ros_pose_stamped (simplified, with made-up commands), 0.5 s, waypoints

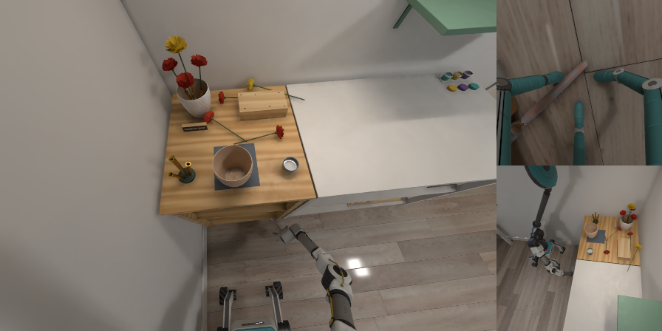R 560 -268 13, 8 -7 -99, -76 65 -10, 49, tips 0 -32 200, 27 15 199, -27 15 199. Base. Camera 526 -11 1432, 42 -3 -91, -8 -100 0
pose: {position: {x: 0.5596, y: -0.2680, z: 0.0135}, orientation: {x: -0.418, y: 0.907, z: -0.047, w: 0.021}}
gripper: {position: 0.0494}
thumb: {thumb_x: 0.0000, thumb_y: -0.0318, thumb_z: 0.1999}
index: {index_x: 0.0270, index_y: 0.0151, index_z: 0.1993}
middle: {middle_x: -0.0266, middle_y: 0.0153, middle_z: 0.1993}
base: {forward: 0.0000, left: 0.0000, turn_left: 0.000}

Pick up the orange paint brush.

pose: {position: {x: 0.5423, y: -0.2299, z: 0.0128}, orientation: {x: -0.268, y: 0.962, z: -0.042, w: 0.011}}
gripper: {position: 0.0502}
index: {index_x: 0.0272, index_y: 0.0158, index_z: 0.1995}
middle: {middle_x: -0.0270, middle_y: 0.0158, middle_z: 0.1994}
base: {forward: 0.0001, left: 0.0000, turn_left: 0.000}
